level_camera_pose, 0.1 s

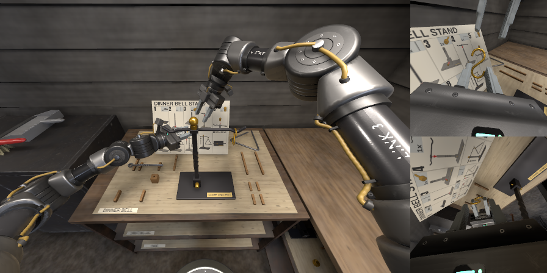R -17 330 517, -41 91 -6, 60 22 -77, 46. L -79 400 495, 76 15 64, 61 18 -77, 31. Base. Head 0 41. Camera 1396, 0 66 75, 100 0 0
R496582379459591494560522423046 L480600374576515564561518423031 B500500500 E500500

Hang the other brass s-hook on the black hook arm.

L486598374577508563561521423000
